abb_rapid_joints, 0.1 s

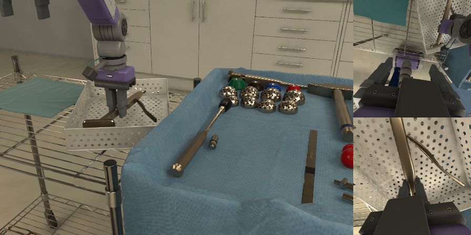R joints -1 72 -5 64 -22 46 11, 580 -152 843, 0 0 -100, 6 -100 0, 18. L joints -26 39 0 88 -20 64 37, 469 -5 1111, 0 0 -100, 0 -100 0, 94. Torso joints 307. Camera -155 -626 1239, 83 34 -44, 38 -93 -1
T_ROB_R: MoveAbsJ [-0.7,71.5,-5.2,64.3,-21.5,46.1,11.1], vmax, fine, tool0;
T_ROB_R: g_MoveTo 17.5;
T_ROB_L: MoveAbsJ [-26.5,38.8,0.1,87.9,-20.0,63.9,37.1], vmax, fine, tool0;
T_ROB_L: g_MoveTo 94.0;
Set_torso [306.9];

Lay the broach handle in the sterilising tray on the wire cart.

T_ROB_R: MoveAbsJ [-0.3,73.4,-5.4,63.2,-21.6,45.1,11.1], vmax, fine, tool0;
T_ROB_R: g_MoveTo 0.0;
T_ROB_L: MoveAbsJ [-26.5,38.7,0.1,88.0,-20.0,63.9,37.1], vmax, fine, tool0;
